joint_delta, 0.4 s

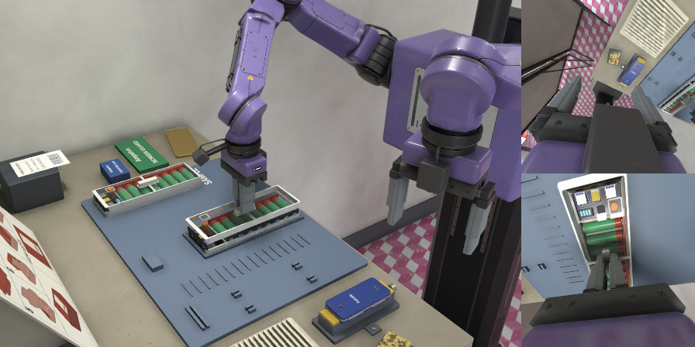R joints 131 31 39 100 103 74 26, 512 -185 865, 0 0 -100, -4 -100 0, 11. L joints 145 38 47 85 -14 -112 83, 522 256 1067, 0 0 -100, 27 -96 0, 94. Torso joints 648. Base. Camera 1071 599 1505, -52 -68 -51, -79 61 0

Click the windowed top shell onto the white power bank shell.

R485500497502494482512489 B500500500
